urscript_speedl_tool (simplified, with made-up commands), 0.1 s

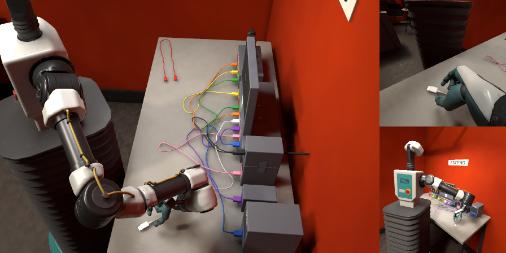R -120 1044 561, -47 83 -31, -53 1 85, 17, tips 15 24 124, 15 70 125, 6 44 75, -10 40 66, -21 39 60. Base. Camera 1089, 0 73 68, 100 0 0

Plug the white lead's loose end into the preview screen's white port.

speedl(in_tool([0.011, 0.029, 0.104, 0.00, 0.00, 0.00]), a=5)
rq_move(205)
set_thumb([0.000, 0.000, 0.000])
set_index([0.000, 0.000, 0.000])
set_middle([0.000, 0.000, 0.000])
set_ring([0.000, 0.000, 0.000])
set_little([0.000, 0.000, 0.000])
set_base([0.000, 0.000, 0.00])
